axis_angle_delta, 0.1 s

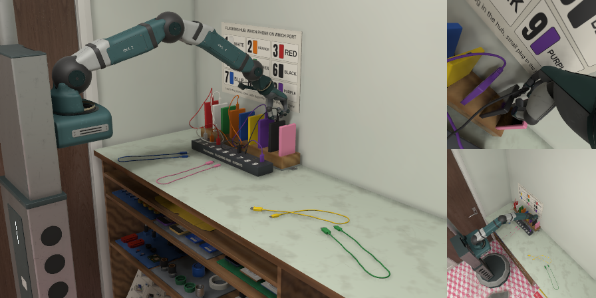R 813 -85 174, 5 -11 -99, 100 1 5, 6, tips 18 31 106, 18 62 108, 6 44 75. Base. Camera -550 -1573 732, 56 76 -32, 80 -60 -1

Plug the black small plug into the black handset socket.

position: -1.0 -1.0 3.1; rotation: -0.80 0.60 0.00 0.5; gripper: 0.8; thumb: 0.0 0.0 0.0; index: -0.1 0.3 0.0; middle: 0.0 0.0 -0.1
base: 0.0 0.0 0.0
